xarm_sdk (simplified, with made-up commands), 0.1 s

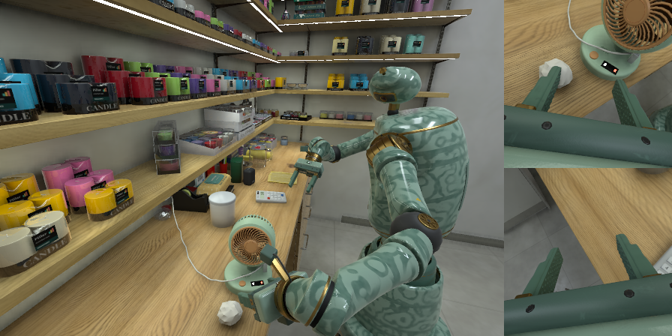R 413 198 118, 9 76 -64, 99 -12 1, 70. L 304 721 92, 72 -36 -60, -44 -90 0, 67. Camera 102 1086 526, 49 -80 -34, -85 -52 1
right.set_servo_cartesian([413.0, 197.8, 118.2, 179.3, -49.8, 83.9])
right.set_gripper_position(540)
left.set_servo_cartesian([304.4, 720.9, 92.3, 179.6, -53.4, -26.1])
left.set_gripper_position(518)

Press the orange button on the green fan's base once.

right.set_servo_cartesian([413.1, 197.8, 118.0, 179.3, -49.8, 83.8])
left.set_servo_cartesian([272.2, 735.6, 99.2, 179.6, -48.4, -24.3])
left.set_gripper_position(578)
